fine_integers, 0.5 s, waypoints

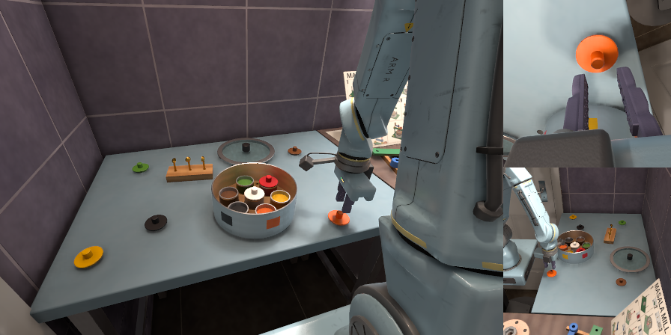R 356 -128 58, 0 0 -100, -97 24 0, 28. Camera 17 188 402, 81 -24 -53, -28 -96 0
35632,-12807,5840,-19307,24728,-8,2777

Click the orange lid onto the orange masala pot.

35209,-12745,2320,-19388,24717,-21,2777
